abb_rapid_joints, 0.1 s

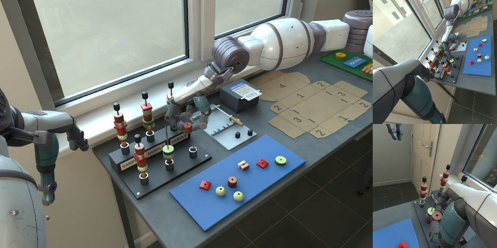R joints 110 44 -85 109 78 -50 40, 707 6 964, -20 28 -94, 84 54 -1, 9, tips 24 36 133, 27 76 135, 9 55 79. L joints 94 67 -43 99 102 -83 -27, 693 384 1117, 0 0 -100, -54 84 0, 119, tips 22 14 152, 30 -130 154, 6 -130 154. Torso joints 416. Base. Camera 207 548 1576, 53 -57 -62, -75 -66 -3
T_ROB_R: MoveAbsJ [110.4,44.1,-85.3,108.8,78.1,-50.4,40.4], vmax, fine, tool0;
T_ROB_R: g_MoveTo 9.1;
T_ROB_R: Set_thumb [24.2,35.9,133.1];
T_ROB_R: Set_index [26.7,76.1,135.2];
T_ROB_R: Set_middle [8.8,54.6,79.5];
T_ROB_L: MoveAbsJ [94.5,67.3,-43.0,99.5,102.1,-82.7,-27.4], vmax, fine, tool0;
T_ROB_L: g_MoveTo 119.0;
T_ROB_L: Set_thumb [21.5,13.5,151.9];
T_ROB_L: Set_index [29.9,-129.7,153.6];
T_ROB_L: Set_middle [5.8,-130.2,154.5];
Set_torso [415.9];
Set_base [0.0,0.0,0.0];

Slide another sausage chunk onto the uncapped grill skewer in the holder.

T_ROB_R: MoveAbsJ [112.7,41.2,-84.6,105.4,78.0,-52.2,42.9], vmax, fine, tool0;
T_ROB_R: g_MoveTo 0.0;
T_ROB_R: Set_thumb [24.4,39.9,131.6];
T_ROB_R: Set_index [27.4,70.6,132.9];
T_ROB_R: Set_middle [8.8,55.6,78.7];
T_ROB_L: MoveAbsJ [94.5,67.3,-43.0,99.5,102.2,-82.7,-27.4], vmax, fine, tool0;
Set_base [-0.1,0.2,0.0];
